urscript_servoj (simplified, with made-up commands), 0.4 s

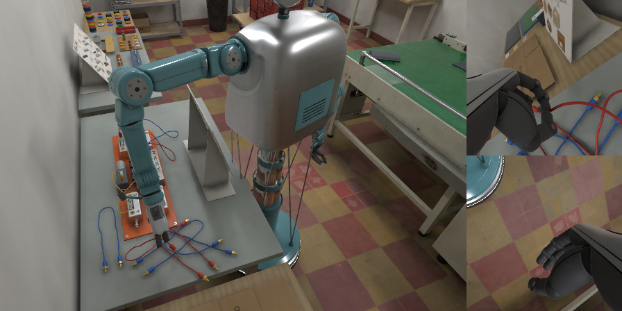R joints -14 15 -1 33 0 -23 1, -22 -415 603, -68 -22 -70, 73 -11 -67, 25, tips 15 27 124, 21 67 125, 4 67 126. L joints -20 98 -80 96 -100 25 2, -115 612 913, 0 0 -100, 98 -17 0, 0, tips 19 -38 107, 23 -51 108, 7 -45 63. Torso joints 470. Base. Camera -698 800 1795, 57 -48 -67, -63 -78 2
right: servoj([-0.2447, 0.2548, -0.0260, 0.5749, 0.0039, -0.4069, 0.0189])
right: rq_move(189)
right: set_thumb([0.015, 0.027, 0.124])
right: set_index([0.021, 0.067, 0.125])
right: set_middle([0.004, 0.067, 0.126])
left: servoj([-0.3454, 1.7038, -1.3934, 1.6772, -1.7414, 0.4448, 0.0263])
left: rq_move(255)
left: set_thumb([0.019, -0.038, 0.107])
left: set_index([0.023, -0.051, 0.108])
left: set_middle([0.007, -0.045, 0.063])
set_torso([0.470])
set_base([0.000, 0.000, 0.0000])

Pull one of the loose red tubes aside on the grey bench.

right: rq_move(188)
right: set_middle([0.004, 0.067, 0.125])
left: servoj([-0.3863, 1.6580, -1.4598, 1.6272, -2.0579, 0.3525, 0.1980])
left: set_thumb([0.019, -0.044, 0.103])
left: set_index([0.021, -0.045, 0.104])
left: set_middle([0.007, -0.044, 0.063])
set_base([0.000, 0.000, -0.0004])
